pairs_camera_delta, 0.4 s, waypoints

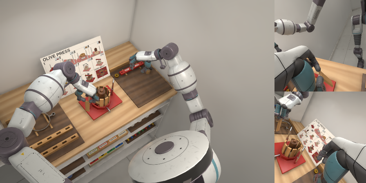R 3 -145 1562, -31 51 80, -90 -42 -8, 45, tips 22 25 153, 34 90 155, 9 91 154. L -281 55 1425, -14 59 80, -99 -13 -7, 8, tips 24 -38 133, 26 -75 136, 9 -56 78. Base. Camera 1430, 15 -58 -80

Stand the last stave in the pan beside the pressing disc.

R: position x=+0 y=-1 z=-1 rotation rx=+0.0 ry=-0.2 rz=+0.1 grip=-1 thumb thumb_x=+0 thumb_y=+0 thumb_z=+0 index index_x=+0 index_y=+0 index_z=+0 middle middle_x=+0 middle_y=+0 middle_z=+0 | L: position x=+34 y=-44 z=+74 rotation rx=-2.2 ry=+9.0 rz=+13.4 grip=-8 thumb thumb_x=+1 thumb_y=-6 thumb_z=-2 index index_x=+1 index_y=+5 index_z=-2 middle middle_x=+0 middle_y=+0 middle_z=+0 | base forward=+0 left=+0 turn_left=+0.0
